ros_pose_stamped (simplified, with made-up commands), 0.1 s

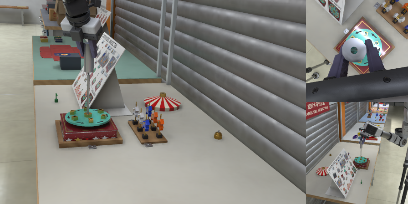R 643 -58 279, 28 41 -87, 83 -56 0, 29. Base. Camera 496 -1214 509, 29 90 -31, 96 -28 7
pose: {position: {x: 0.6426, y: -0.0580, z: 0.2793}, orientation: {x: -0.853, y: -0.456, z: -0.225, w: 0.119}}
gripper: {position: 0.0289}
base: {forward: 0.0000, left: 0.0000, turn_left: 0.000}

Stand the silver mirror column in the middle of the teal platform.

pose: {position: {x: 0.6425, y: -0.0581, z: 0.2689}, orientation: {x: -0.853, y: -0.456, z: -0.225, w: 0.119}}
gripper: {position: 0.0000}
base: {forward: -0.0001, left: 0.0000, turn_left: 0.000}
